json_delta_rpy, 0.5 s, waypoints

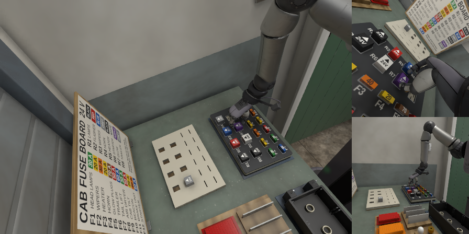R 370 -309 70, 0 0 -100, 100 -2 0, 19, tips 14 17 104, 12 61 105, 5 37 53, -9 35 48. Base. Camera 643 93 737, -7 -64 -77, -92 33 -19

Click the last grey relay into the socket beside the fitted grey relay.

{"arm": {"position": {"x": 174.7, "y": 79.5, "z": 7.5}, "rotation": {"roll": 0.1, "pitch": -0.2, "yaw": 1.6}, "grip": 0.29, "thumb": {"thumb_x": -1.0, "thumb_y": -3.0, "thumb_z": 0.0}, "index": {"index_x": -0.2, "index_y": 2.1, "index_z": 0.2}, "middle": {"middle_x": 0.0, "middle_y": -1.0, "middle_z": 8.8}, "ring": {"ring_x": 0.1, "ring_y": -1.7, "ring_z": 7.9}}, "base": {"forward": 0.1, "left": 0.1, "turn_left": 0.0}}
